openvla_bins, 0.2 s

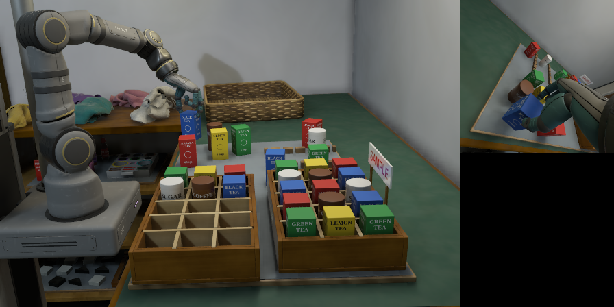R -111 -111 1304, 5 95 31, 92 8 -38, 24, tips 13 14 104, 13 64 105, 5 37 54. Base. Camera 415, -4 -95 -31

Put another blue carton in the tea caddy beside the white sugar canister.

128 116 97 128 123 126 28 128 128 128 128 128 128 128 128 128 128 128 128
